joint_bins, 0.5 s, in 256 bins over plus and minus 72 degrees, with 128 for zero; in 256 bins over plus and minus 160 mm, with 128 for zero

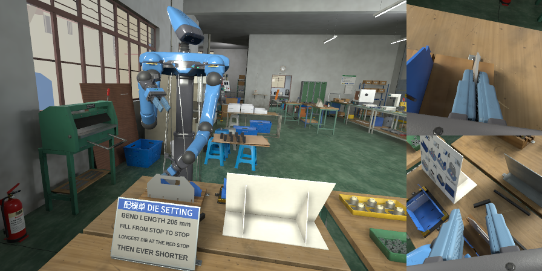R joints -5 35 117 31 -107 162, 620 -58 1357, 54 55 -64, 71 -71 0, 32. L joints -19 22 55 51 -75 85, 492 -101 929, -14 -74 -66, -98 19 0, 7. Torso joints 845. Base. Camera 1745 104 1484, -97 3 -22, 2 100 4

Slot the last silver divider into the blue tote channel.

128 128 128 128 128 128 86 140 111 171 123 118 155 0 128 128 128 128
